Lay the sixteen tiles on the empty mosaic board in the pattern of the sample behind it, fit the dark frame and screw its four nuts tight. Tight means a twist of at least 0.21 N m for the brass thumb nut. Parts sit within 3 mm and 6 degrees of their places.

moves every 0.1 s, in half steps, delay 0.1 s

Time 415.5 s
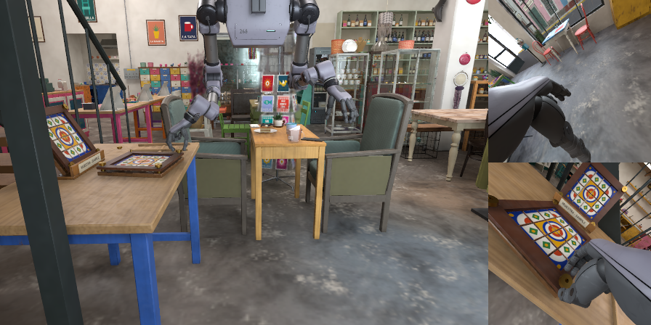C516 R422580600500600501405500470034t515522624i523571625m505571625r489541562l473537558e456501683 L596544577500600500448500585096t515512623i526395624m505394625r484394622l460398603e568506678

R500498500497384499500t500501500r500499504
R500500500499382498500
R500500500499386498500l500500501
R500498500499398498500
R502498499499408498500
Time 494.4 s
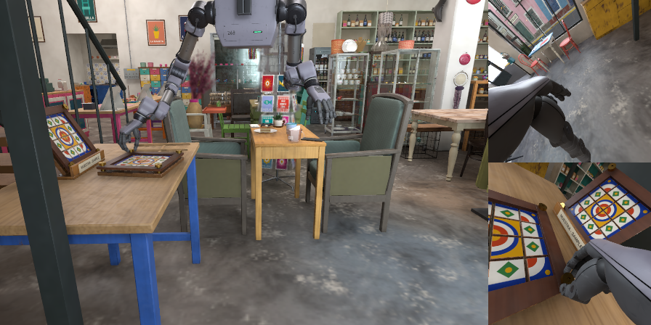C516 R364582609500600500420500440019t515530624i522564625m505564625r489540562l473538556e408497693 L572544573500600500464500593096t515512623i526395624m505394625r484394622l460398603e563506677

Rr500500497l500500498
hold
Rr500501497l500501498
hold
hold
Rt501521493r500501499l500501499
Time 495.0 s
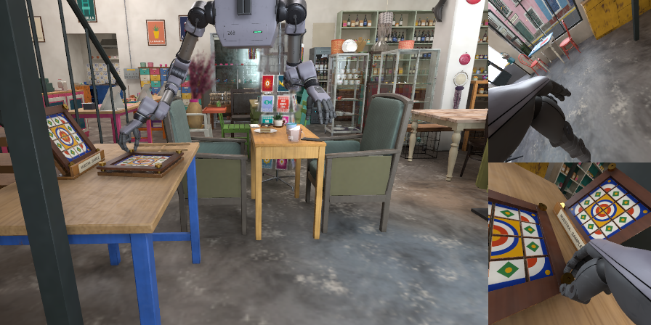C516 R364582609500600500420500440019t515530624i522564625m505564625r488541557l473538552e408497693 L572544573500600500464500593096t515512623i526395624m505394625r484394622l460398603e563506677

hold
R500500500500508500500
R498500501500518500500r500501499l500501499
R497500499500530500500
R498500501502540499500
R498500501502546499500
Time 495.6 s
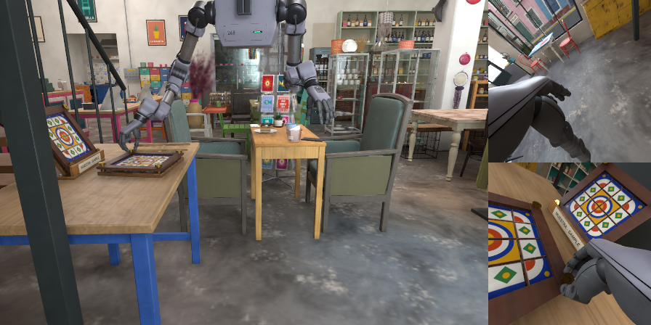C516 R364582608500600500412500453019t513530624i522563625m505564625r488542556l472540551e411500690 L572544573500600500464500593096t515512623i526395624m505394625r484394622l460398603e563506677

R498500501500548500500m500488495
R499500503501544502500t504521493
R499500503501540502500t505523492i499490497m500487495
R499500503500530500500t505526490i499489496m500486494
R499500503500516500500t505528489i499487495m500484493
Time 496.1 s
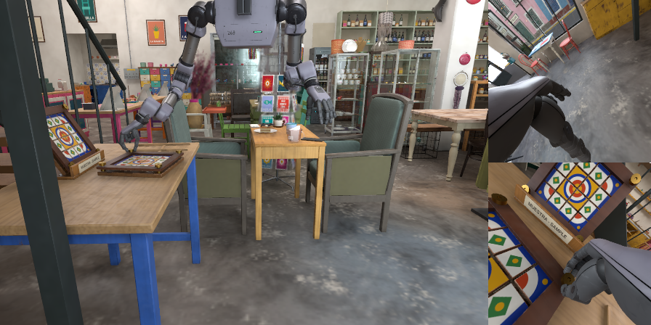C516 R364582608500600500401500489019t513530624i522563625m505565625r488543556l472540551e416505683 L572544573500600500464500593096t515512623i526395624m505394625r484394622l460398603e562506677

R499500503502508499500t506530488
R499500503502506499500
hold
R501500504500502500500
hold
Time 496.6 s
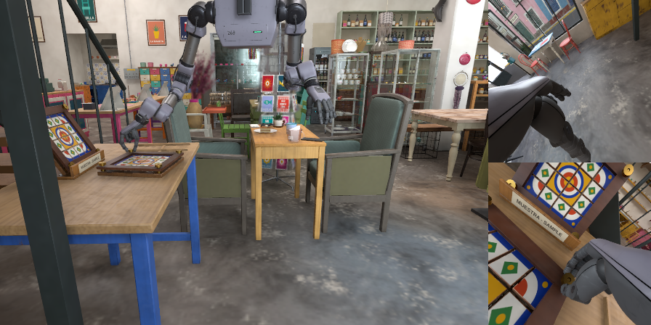C516 R364582608500600500400500496018t513531624i522562625m505565625r488543556l472540551e416505682 L572544573500600500464500593096t515512623i526395624m505394625r484394622l460398603e563506677

hold
R499500503500504500500
R499500503500510500500
R499500503502514499500
R499500503503516501500
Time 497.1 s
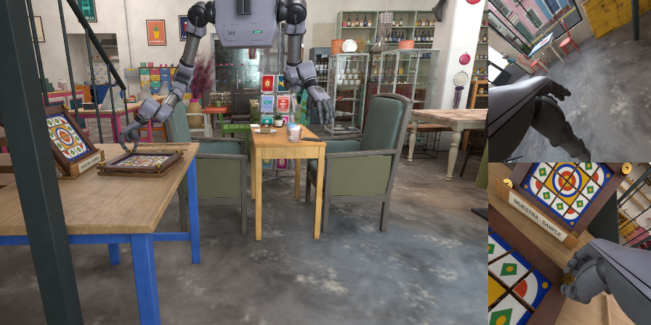C516 R364582608500600499400500501018t513531624i522563625m505565625r488543556l472540551e417506681 L572544573500600500464500593096t515512623i526395624m505394625r484394622l460398603e563506677

R501500504501514502500
R501500504500510500500
hold
R501500504500504500500
R501500504500504500500
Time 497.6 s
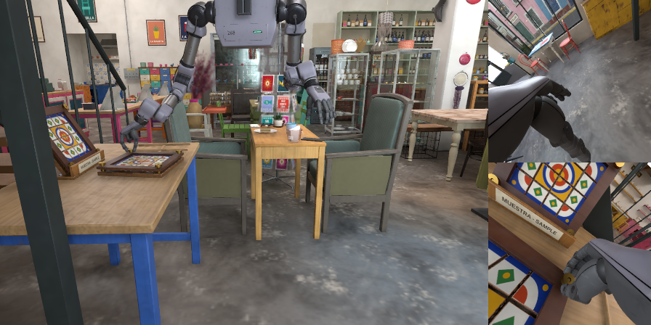C516 R364582608500600500400500509018t513531624i522562625m505565625r488543556l472540551e418507679 L572544573500600500464500593096t515512623i526395624m505394625r484394622l460398603e563506677

hold
hold
R501500504500506500500
R501500504500512500500
R501500504502518499500
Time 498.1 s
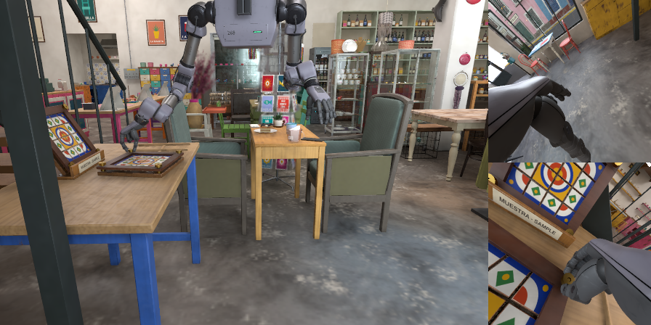C516 R364582608500600499401500514018t513531624i522562625m505565625r488543556l472540551e418508678 L572544573500600500464500593096t515512623i526395624m505394625r484394622l460398603e563506677

R501500504502520499500t507529488m500483493
R501500504500516500500
R501500504500508500500
R501500504502506499500
R501500504502506499500
